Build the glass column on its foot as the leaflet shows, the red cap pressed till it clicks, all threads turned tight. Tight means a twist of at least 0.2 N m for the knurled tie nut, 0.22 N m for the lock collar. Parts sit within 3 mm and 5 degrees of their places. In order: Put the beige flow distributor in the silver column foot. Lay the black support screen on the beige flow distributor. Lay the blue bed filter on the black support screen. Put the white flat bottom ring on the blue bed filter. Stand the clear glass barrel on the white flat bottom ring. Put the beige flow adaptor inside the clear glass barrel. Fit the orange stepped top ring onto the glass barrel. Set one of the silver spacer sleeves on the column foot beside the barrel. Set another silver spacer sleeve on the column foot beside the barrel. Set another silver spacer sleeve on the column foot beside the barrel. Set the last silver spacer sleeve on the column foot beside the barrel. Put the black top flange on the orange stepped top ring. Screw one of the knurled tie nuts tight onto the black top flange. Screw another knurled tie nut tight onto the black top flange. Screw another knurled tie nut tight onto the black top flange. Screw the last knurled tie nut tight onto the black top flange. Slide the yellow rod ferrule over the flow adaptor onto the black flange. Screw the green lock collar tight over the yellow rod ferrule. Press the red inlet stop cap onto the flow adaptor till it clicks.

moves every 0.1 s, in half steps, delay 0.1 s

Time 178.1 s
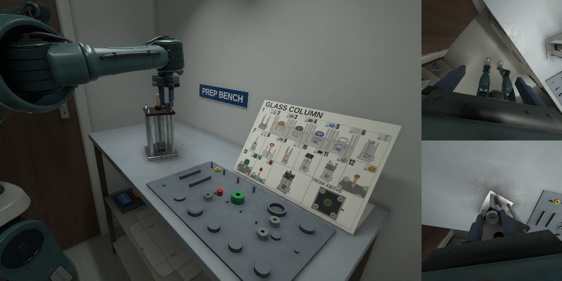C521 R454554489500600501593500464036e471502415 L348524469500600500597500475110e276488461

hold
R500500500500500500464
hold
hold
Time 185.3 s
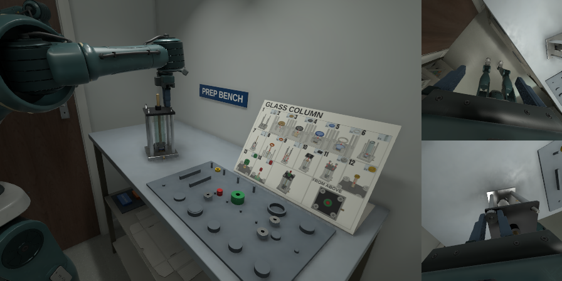C521 R454554489500600501543501410025e472502415 L348524469500600500597500475110e276488461

R500500502500578500500
R498500502500604500500
R498500502500610500500e498494502
R498500502500610500500
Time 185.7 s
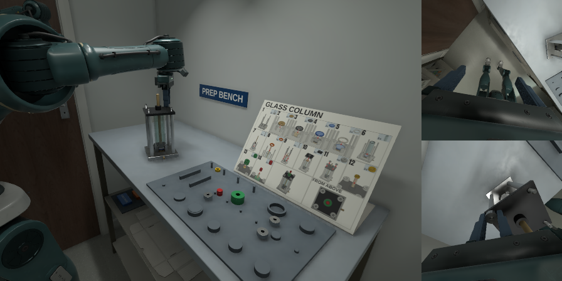C521 R454554489499600501488500401024e472502415 L348524469500600500597500475110e276488461

R498500502500610500500
R498500502500610500500
R498500502500610500500
R498500502500612500500e498492502
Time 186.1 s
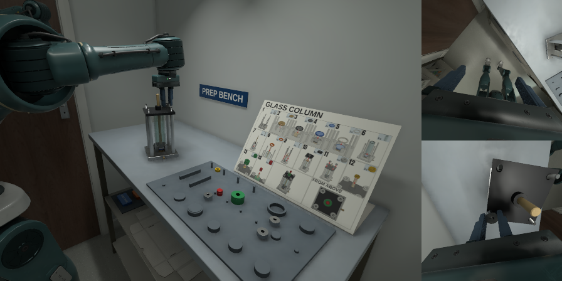C521 R454554489499600501420500440024e472501415 L348524469500600500597500475110e276488461

R498500502500610500500
R498500502500610500500
R498500502500610500500
R498500502498610500500
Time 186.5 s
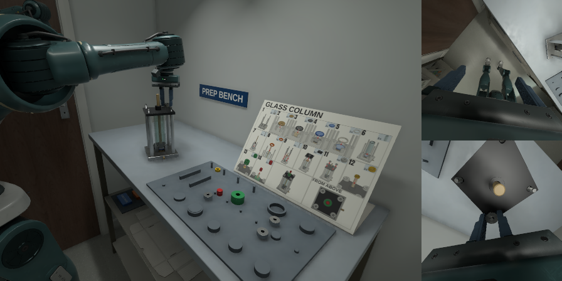C521 R454554489499600501401499515024e472500415 L348524469500600500597500475110e276488461

R498500502498610500500
R498500502500610500500
R498500502500610498500e498490498
R498500502500612498500
